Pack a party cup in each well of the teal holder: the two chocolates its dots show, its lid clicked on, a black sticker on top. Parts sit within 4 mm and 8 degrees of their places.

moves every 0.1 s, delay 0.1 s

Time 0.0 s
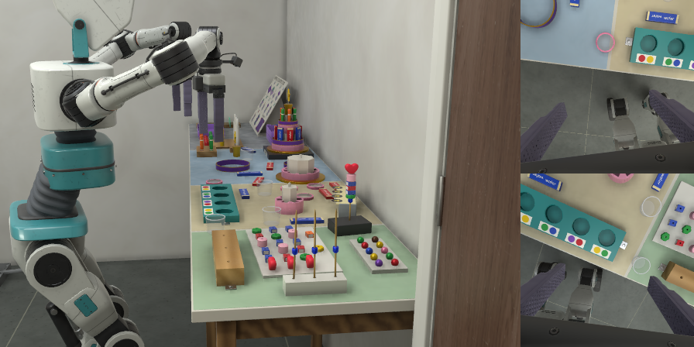C514 R465579666500600500538500407128e453523593 L434576760500600500538500407128e377522806

hold
R500497500 L500497500
R500490500e500491500 L500490500e500491500
R500482500e500482500 L500482500e500482500
R500478500e500478500 L500477500e500478500
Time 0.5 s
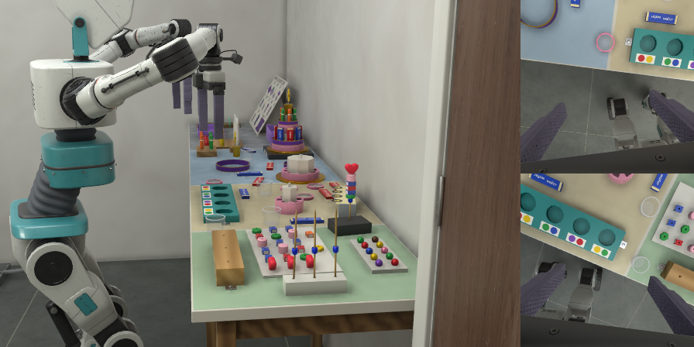C514 R465576666500600500538500407128e453522593 L434573760500600500538500408128e377520806

R500479500e500479500 L500479500e500479500
R500482500e500480500 L500483500e500480500
R500490500e500488500 L500491500e500488501
hold
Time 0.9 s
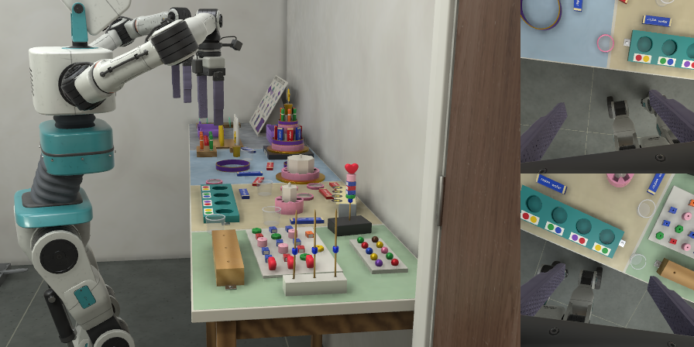C514 R465567667500600500538500407128e452512593 L434565760500600500538500407128e377511806

hold
hold
hold
hold
B500500503
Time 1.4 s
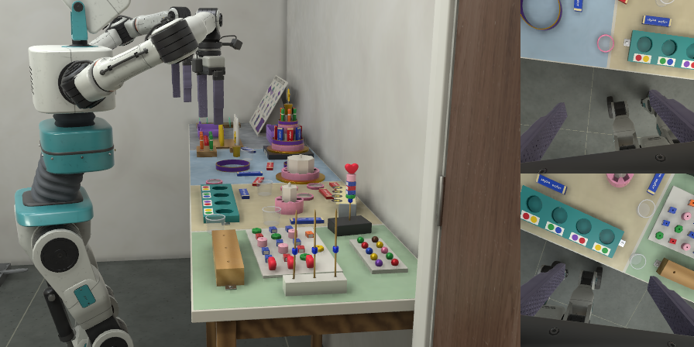C514 R465568666500600500538500407128e453512593 L434565760500600500538500407128e377510806

B502500508
B503500516
B505500525
R500500501 B506500533
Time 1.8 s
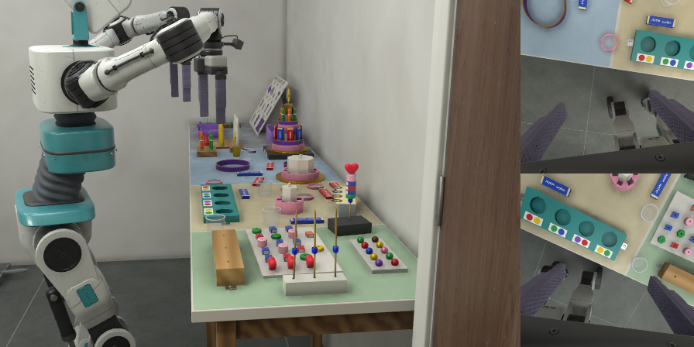C514 R467568672500600500542500409128e458512598 L432565764500600500542500409128e372510808

B507500539
L499500501 B508501546
B510501553
R500500501 B511500559
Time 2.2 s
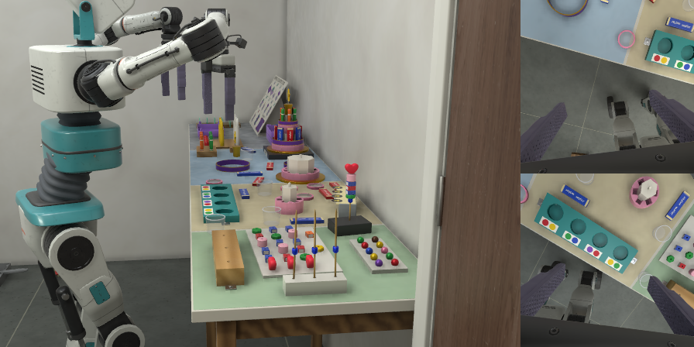C514 R470568686500600500552500415128e467512609 L424565773500600500552500415128e362510810

B512500563
B513501568
B514501573
B514501577
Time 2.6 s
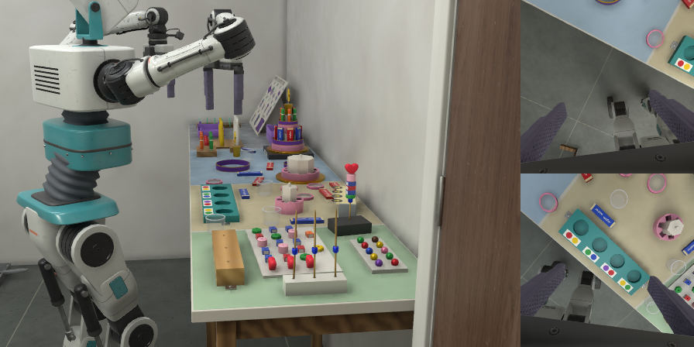C514 R472568711500600500568500427128e484512634 L409565787500600500568500427128e342510811

R500500501 B514501579
B515501581
B516501582
B516501583
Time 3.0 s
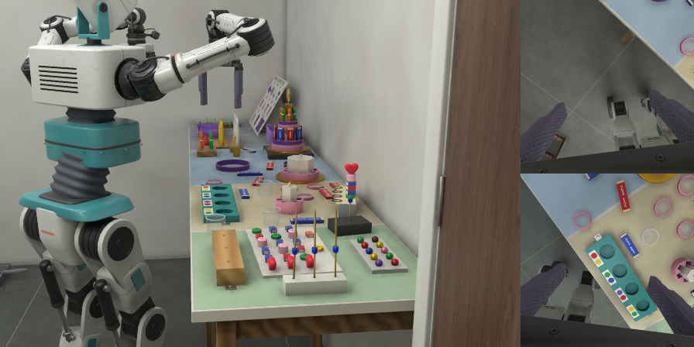C514 R467568742500600500584500445128e497511669 L388565800500600500584500446128e317510807

B515502582
B515502581
B514501579
B514501577
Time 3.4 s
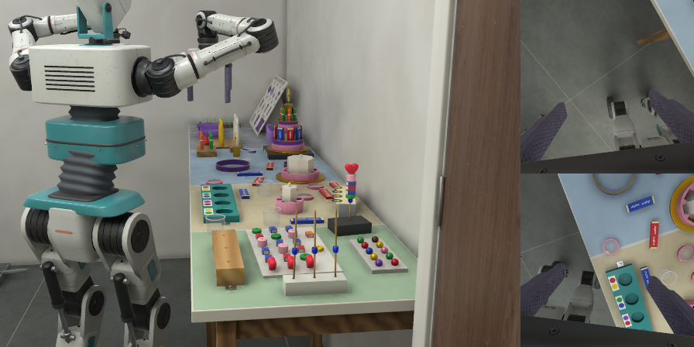C514 R452568774500600500596500471128e501511718 L360565808500600500596500471128e287510793

B514501574
B513501570
B512500565
B511500560
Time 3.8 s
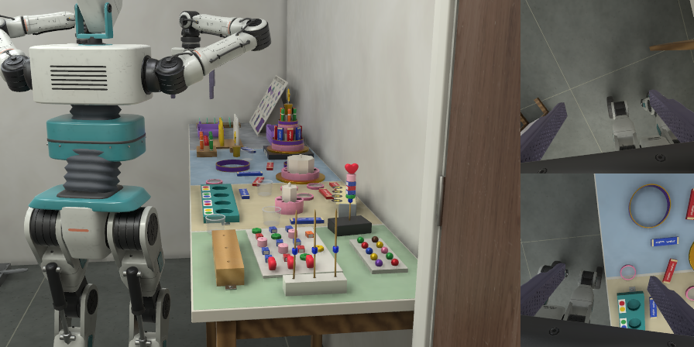C514 R437568793500600500599500489128e497511743 L340565809500600500599500490128e274510782

B510500555
B509501548
R500500499 B508501541
B506500534
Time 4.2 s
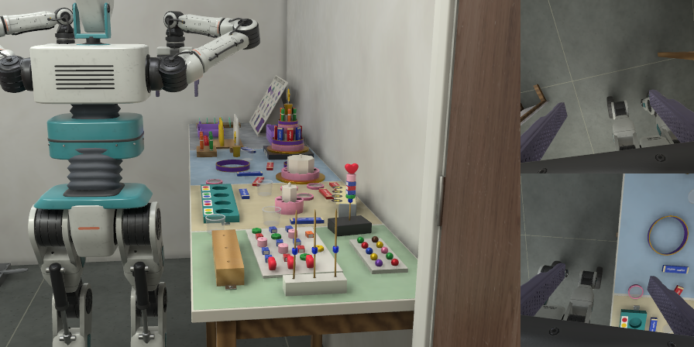C514 R422568806500600500600500505128e488511768 L324565807500600500600500506128e262510769

B505500527
B504500519
R501500500 L501500500 B502500511
hold
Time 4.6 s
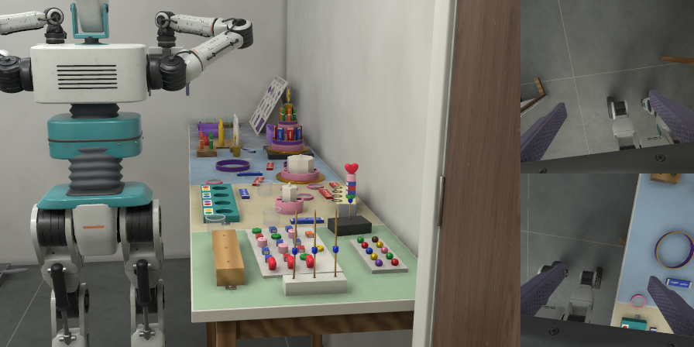C514 R415568811500600500599500513128e483512780 L317565805500600500599500513128e257510761

hold
hold
L500500501
hold
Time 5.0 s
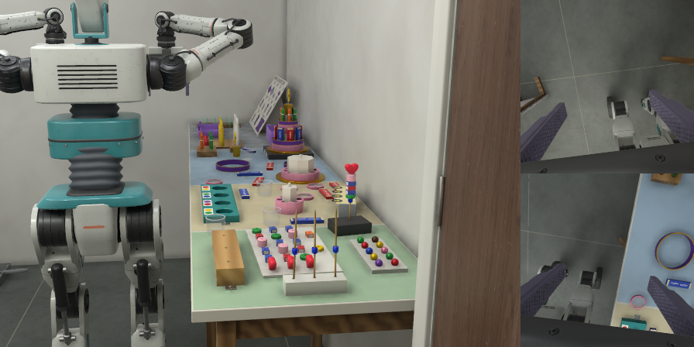C514 R415568811500600500599500513128e483512781 L317565805500600500599500513128e257510761

hold
R508506506500505500474
R517513512500511500460
R524518516500516500460
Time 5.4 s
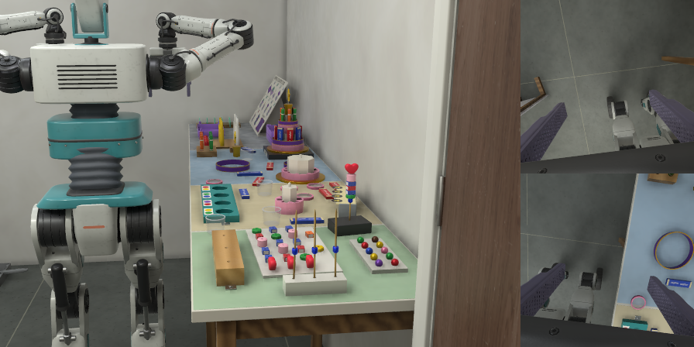C514 R418570814500600500600500505125e484514780 L317565805500600500599500513128e257510761

R528520519500518500460
R529521520500518500473
R529521520500518500500
R529521520500519500500
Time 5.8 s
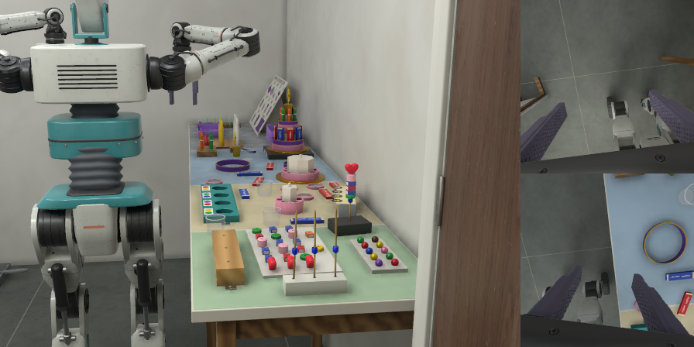C514 R431579822500600499598500478076e490520777 L317565805500600500599500513128e257510761

R529521520501519499500e508508493
R528521520501518499500e506505494
R528521520501518500500
R529521520500519500500
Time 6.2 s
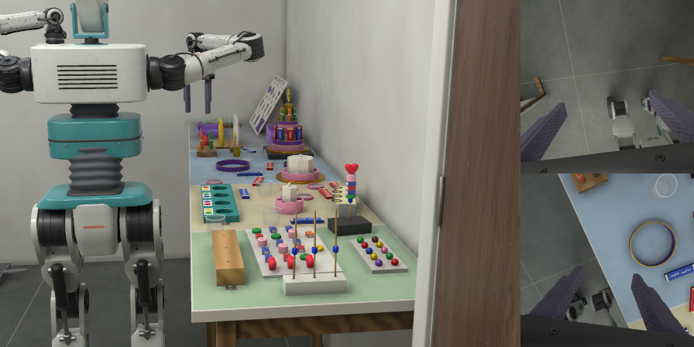C514 R443589831500600500588500452076e492524774 L317565805500600500599500513128e257510761

R529521520500519500500
R528521520501518500500
R529521519501518499500
R529521519500519499500
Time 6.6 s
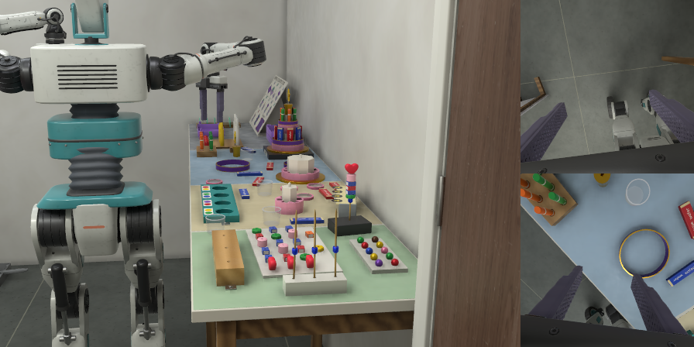C514 R454597839499600500573500431076e493527774 L317565805500600500599500513128e257510761

R528521520500519500500
R528521520501518500500
R528521520501518499500
R529521520500518499500
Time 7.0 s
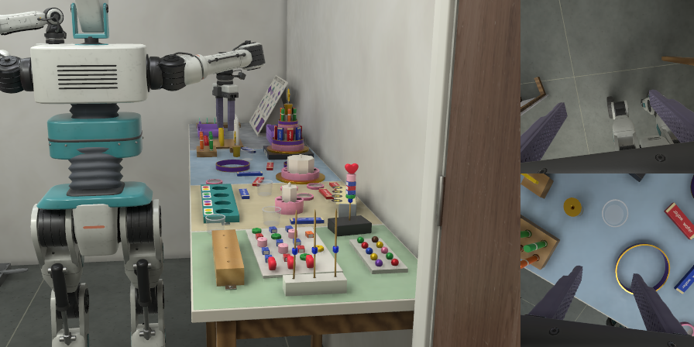C514 R467606847500600500551500414076e492530777 L317565805500600500599500513128e257510761

R529521520501518500500
R528522520501518500500
R527523519501518500500e487507516
R521522515501514499500e488507514
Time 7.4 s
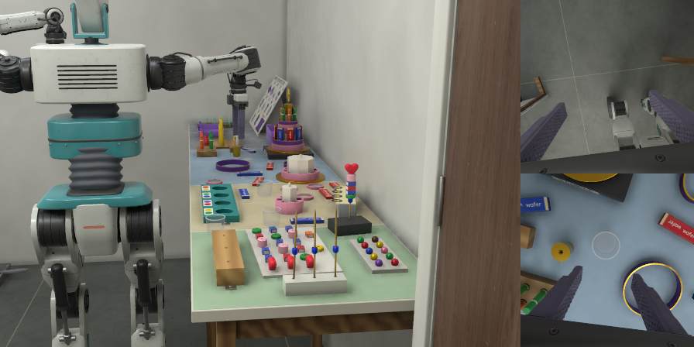C514 R479616856499600499525500403076e488534782 L317565805500600500599500513128e257510761

R515518511501509499500
R508510506500505500500
R502503502
hold
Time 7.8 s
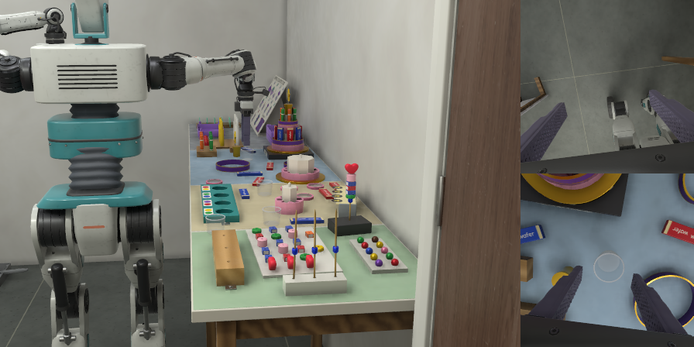C514 R485622860499600499512500401076e484537787 L317565805500600500599500513128e257510761

hold
R503504500501500499500
R504508499
R505510498
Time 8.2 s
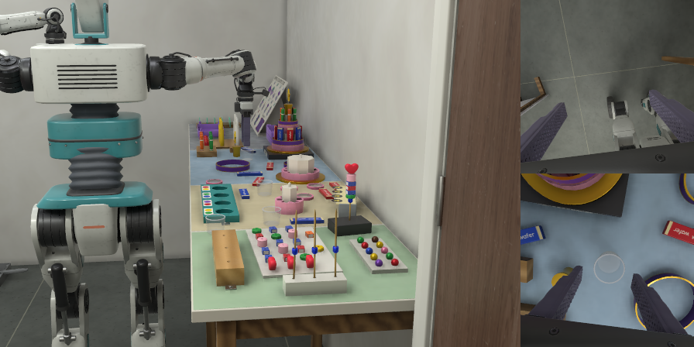C514 R485623860500600500513500401076e484538787 L317565805500600500599500513128e257510761

R504511499
R503513500
R501516500500499499500
R500514501
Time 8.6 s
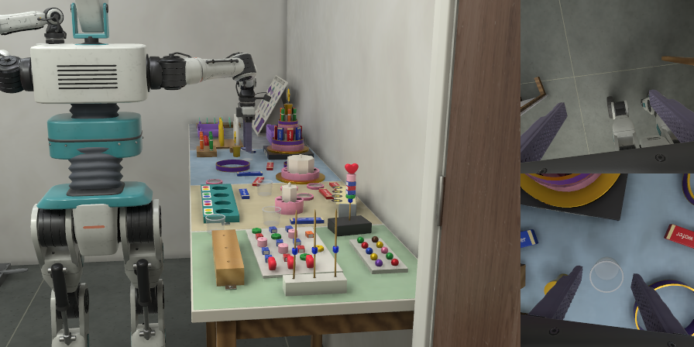C514 R487629859500600500513500401076e484540787 L317565805500600500599500513128e257510761

R500510500
R500505500
hold
hold
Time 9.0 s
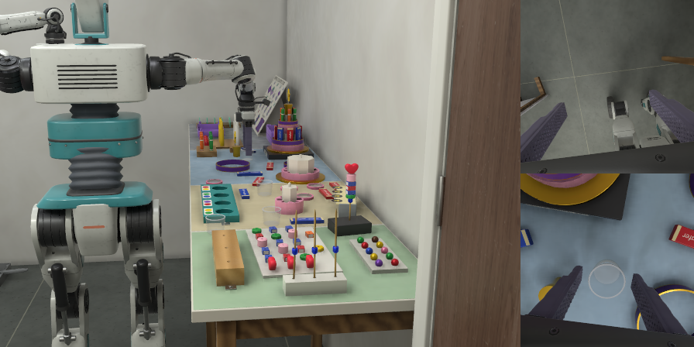C514 R487632860501600500513500401076e483542788 L317565805500600500599500513128e257510761

R500500500500500500471
hold
hold
hold
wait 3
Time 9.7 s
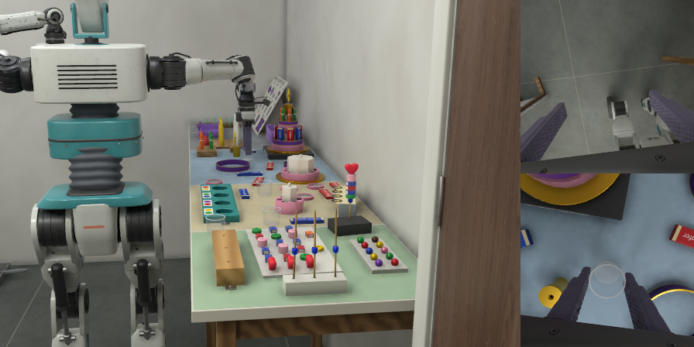C514 R487632860501600500513500401051e483542788 L317565805500600500599500513128e257510761

hold
R500500500500500500496
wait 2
R500486500
R499471500
R492464500
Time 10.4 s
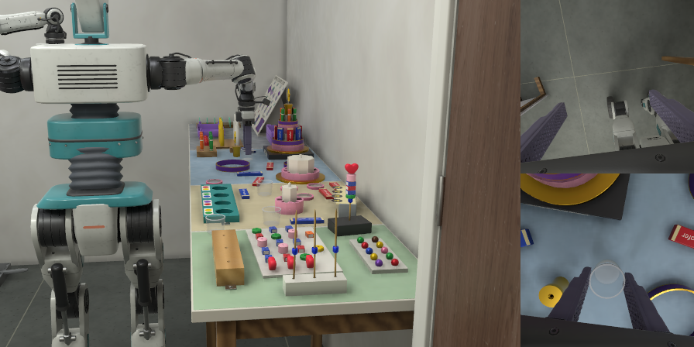C514 R487630860501600500513500401050e483541787 L317565805500600500599500513128e257510761

R482467500
R471476500500501500500
R465486500
R468493500
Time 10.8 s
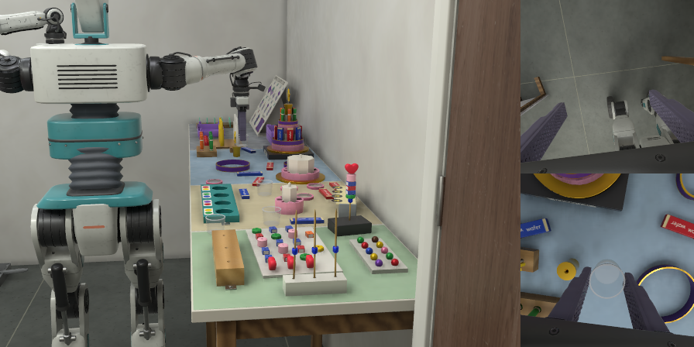C514 R479617860501600501513501401050e485535785 L317565805500600500599500513128e257510761

R476497501
R487499501
hold
hold
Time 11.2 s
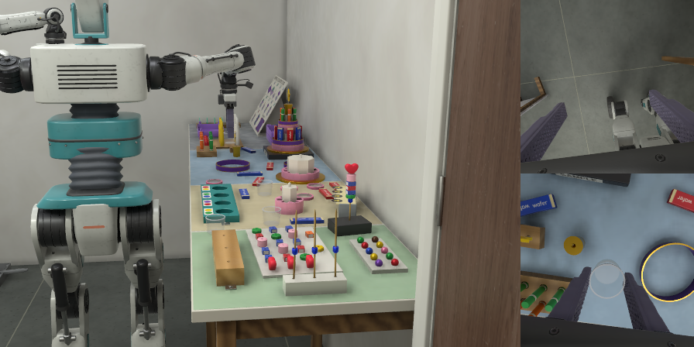C514 R469615860501600501513501401050e483533787 L317565805500600500599500513128e257510761

hold
hold
hold
B496500500
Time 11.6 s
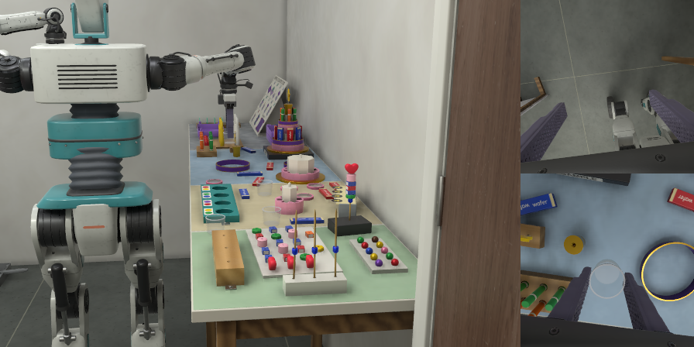C514 R469615860501600501513501401050e483533787 L317565805500600500599500513128e257510761

B489500500
B482500500
B474500500
B467500500
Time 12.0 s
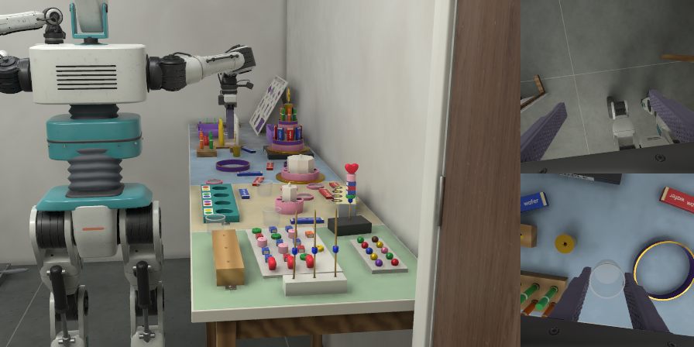C514 R470615854501600501512500401050e484533783 L318565799500600500599500513128e258510757

B460500500
B454500500
B449500500
B444500500
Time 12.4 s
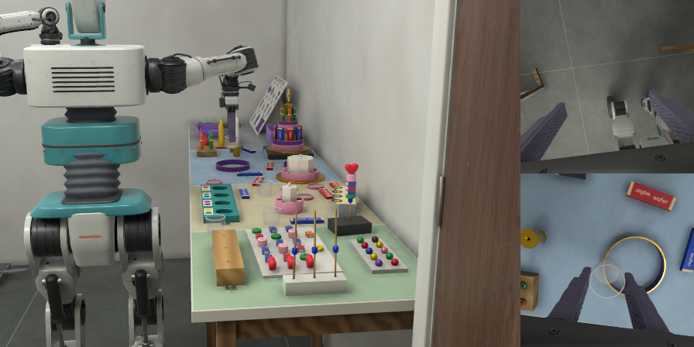C514 R472615836501600501512500401050e486533766 L320565781500600500599500513128e260510740

B440500500
B436500500
B433500500
B431500500
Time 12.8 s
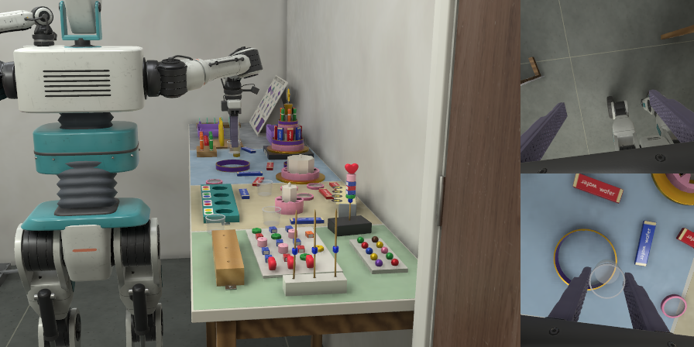C514 R476615809501600501513501401050e489533740 L324565755500600500599500513128e263510714

B429500500
B428500500
B429500500
B431500500
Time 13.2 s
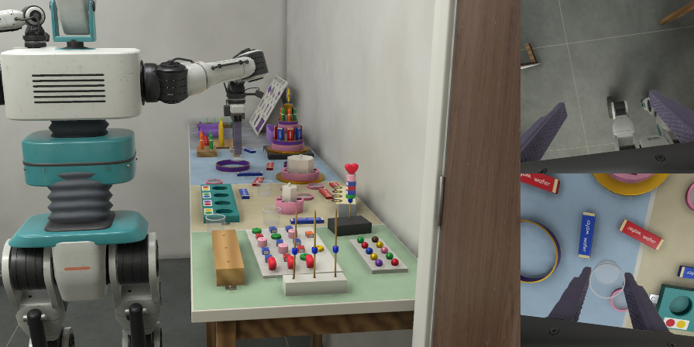C514 R480615778501600501512501401050e494533709 L328565723500600500599500513128e267510684

B432500500
B434500500
B438500500
B443500500
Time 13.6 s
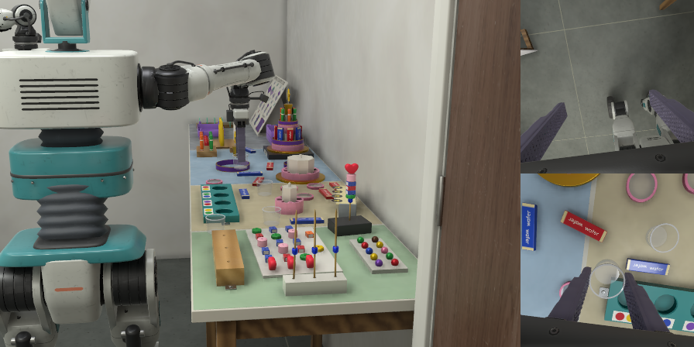C514 R484615746501600501513501401050e498533673 L332564691500600500599500513128e272510647

B447500500
B453500500
B459500500
B465500500
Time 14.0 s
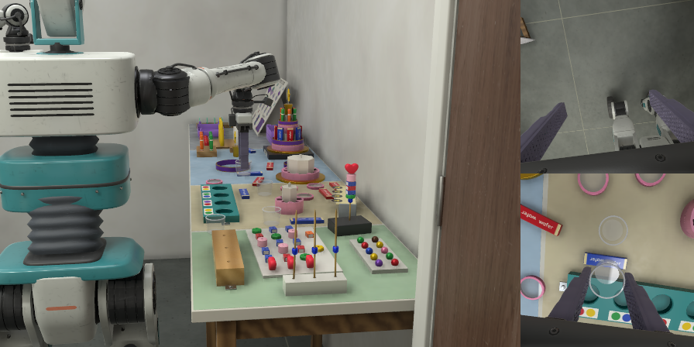C514 R487615727501600501512501401050e501533656 L334564672500600500599500513128e274510631

B471500500
B479500500
B487500500
B494500500
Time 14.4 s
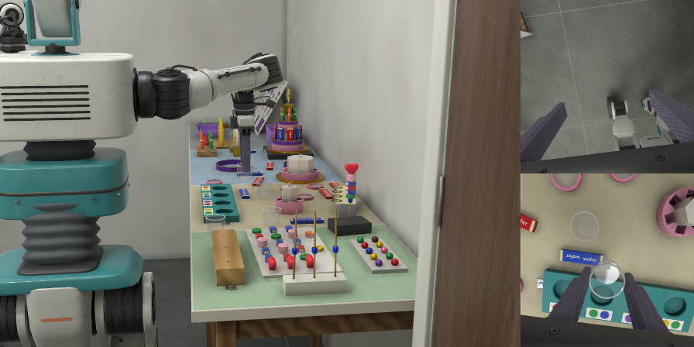C514 R488615715501600501513501401050e502533644 L336564660500600500599500513128e276510618

hold
hold
hold
hold
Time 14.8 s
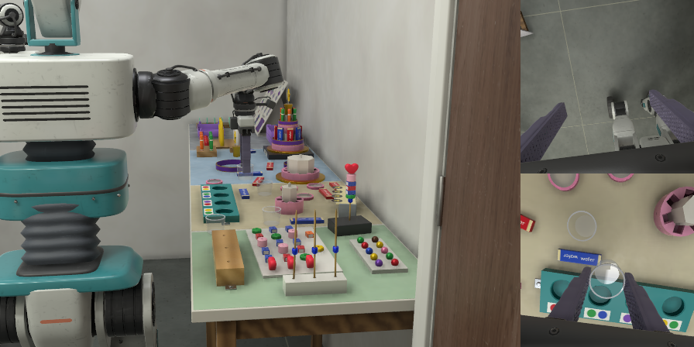C514 R488615715501600501512501401050e502533642 L336565660500600500599500513128e276510616

R486500500
R472502500
R462507500
R460512500
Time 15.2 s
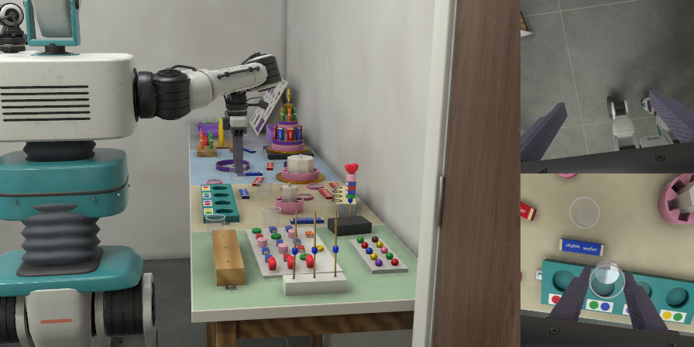C514 R480616715501600501512501401050e501533643 L336565660500600500599500513128e276510616

R470516500
R483518500499500501500
R493512500
hold
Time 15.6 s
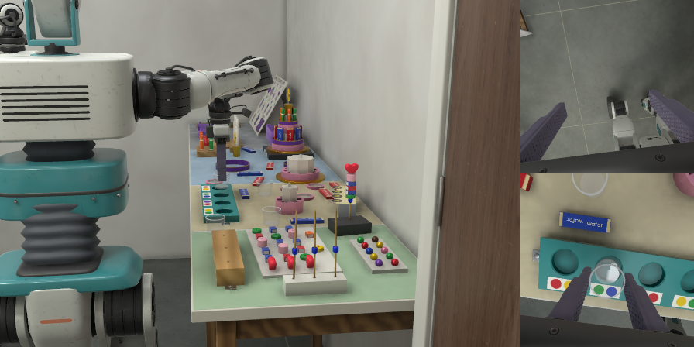C514 R469622715501600500512500401050e496535648 L336565660500600500599500513128e276510616

hold
hold
hold
R501504499
R501508498
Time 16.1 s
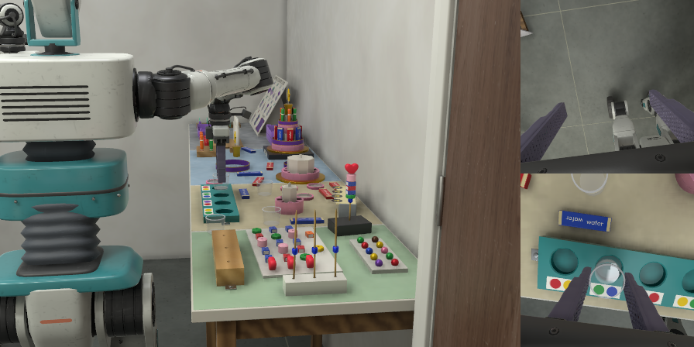C514 R469623715501600500512500401050e496536648 L336565660500600500599500513128e276510616

R500510498501500499500
R500510498
R500511499
R501512500
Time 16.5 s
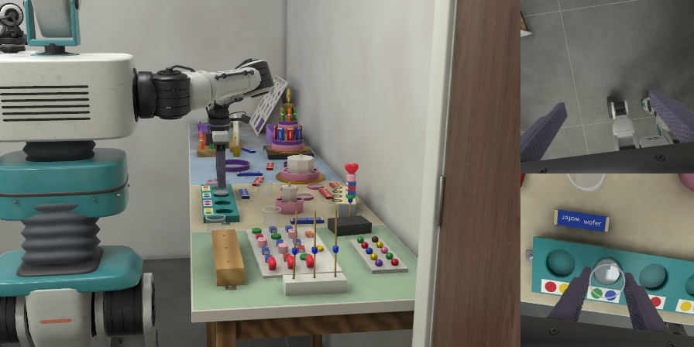C514 R469627714501600501512501401050e496537648 L336565660500600500599500513128e276510616

R500510500
R500508500500500500520
hold
hold
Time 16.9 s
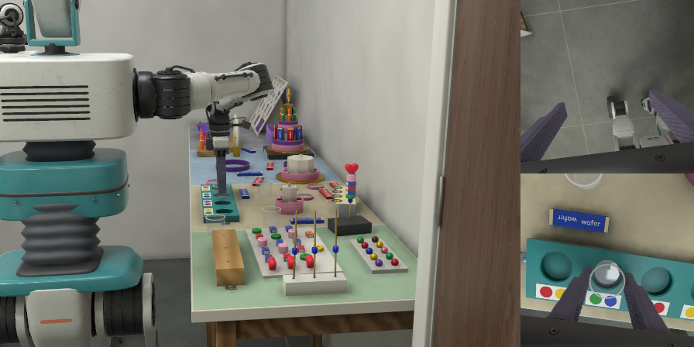C514 R469631714501600501512500401055e496539648 L336565660500600500599500513128e276510616

hold
hold
R500500500
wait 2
R500488500
R500475498500500500503
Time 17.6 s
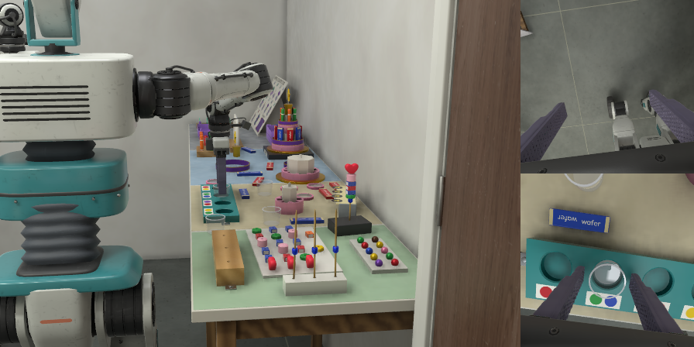C514 R469631714501600501512501401070e496539648 L336565660500600500599500513128e276510616

R500472486500502499500e511482491
R501478473500505498506
R501486461500507497500
R501494454499508497500
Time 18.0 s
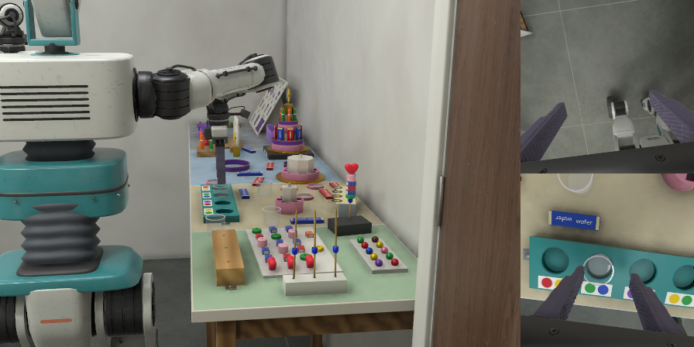C514 R469621708503600501509501400076e501533644 L336565660500600500599500513128e276510616

R501498451499508497500
R502500450499508496500
R501500450499508496500
R501500450499508497500
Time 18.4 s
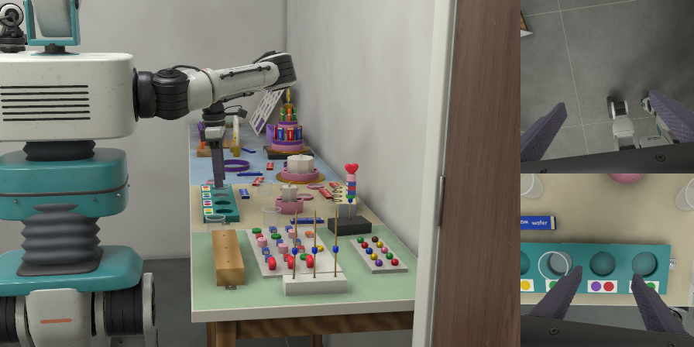C514 R470619688508600501497501400076e511532632 L336565660500600500599500513128e276510616

R501500450499508497500e514501477
R501500450498509496500
R501500451498509496500
R501501451498508497500
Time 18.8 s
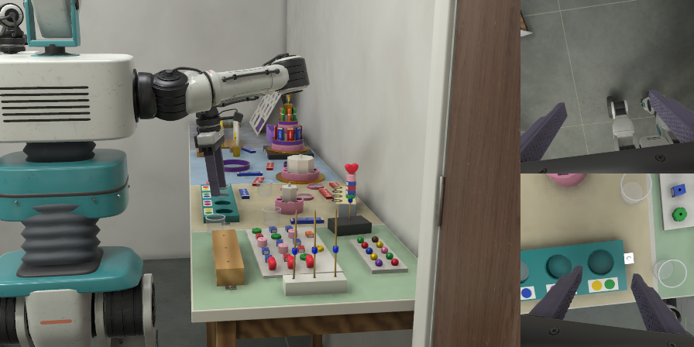C514 R470619666514599499484501401076e518533622 L336565660500600500599500513128e276510616

R502502451498508497500
R501503454498508497500
R500506465498506497500
R500509476498504498500
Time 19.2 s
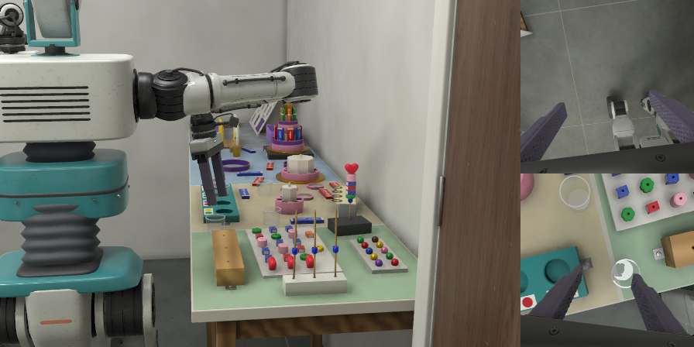C514 R471620645518598496472501404076e523537612 L336565660500600500599500513128e276510616

R500507488
hold
R500500500
hold
